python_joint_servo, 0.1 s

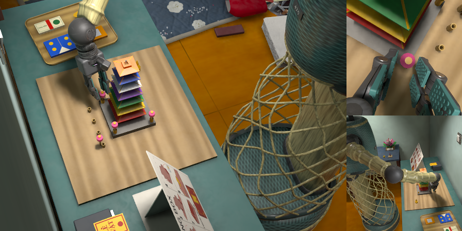R joints 83 37 62 86 109 50 -77, 750 -142 82, -14 31 -94, 91 41 0, 30. Torso joints 822. Camera 821 884 1478, -18 -52 -83, -97 22 7
arm.servo_j([1.446, 0.641, 1.085, 1.493, 1.905, 0.881, -1.339])
arm.gripper.move(0.030)
torso.move(0.822)

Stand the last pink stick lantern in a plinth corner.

arm.servo_j([1.453, 0.644, 1.084, 1.500, 1.905, 0.883, -1.335])
